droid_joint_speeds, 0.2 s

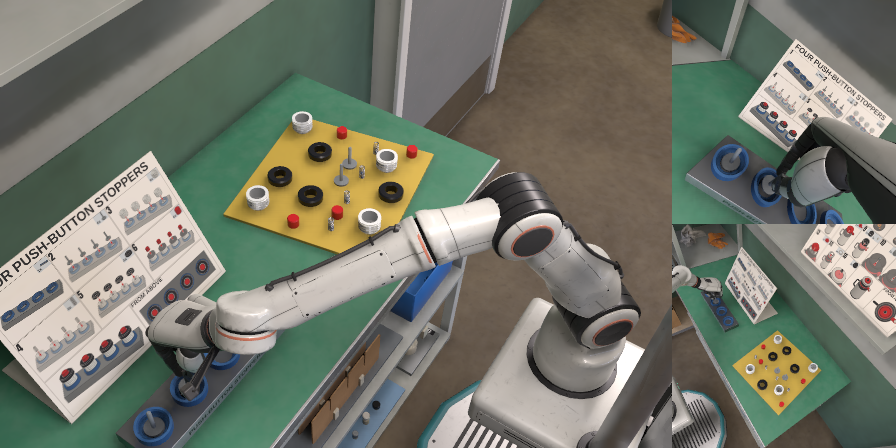R joints -50 29 81 -56 57 57, 602 484 91, 6 0 -100, 100 0 6, 0, tips 21 54 177, 23 79 179, 9 62 97, -14 59 87, -30 57 78. Torso joints 373. Base. Camera 15 884 1201, 38 -56 -74, -83 -56 0

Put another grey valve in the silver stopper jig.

[0.00, 0.03, 0.03, -0.02, -0.06, 0.07, 1.00, 0.000, 0.000, 0.000, 0.000, 0.000, 0.000, 0.000, 0.000, 0.000, 0.000, 0.000, 0.000, 0.000, 0.000, 0.000, 0.000, 0.000, 0.000, 0.00]
